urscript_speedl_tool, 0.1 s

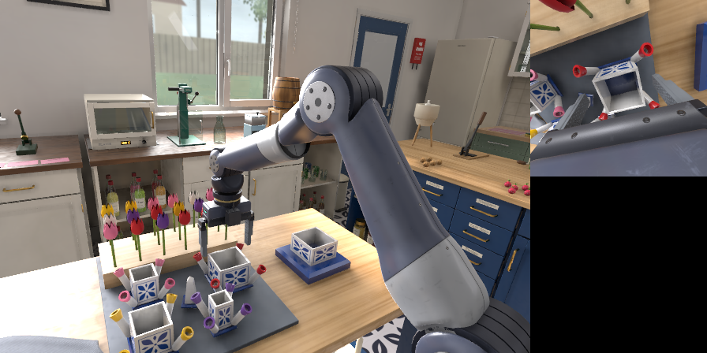R -74 438 693, 0 100 -1, 86 0 51, 110. Base. Camera 553, 2 34 94, 100 -5 0

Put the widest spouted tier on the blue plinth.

speedl(in_tool([-0.054, 0.001, 0.037, 0.00, 0.00, 0.00]), a=5)
rq_move(0)
set_base([0.000, 0.000, 0.00])
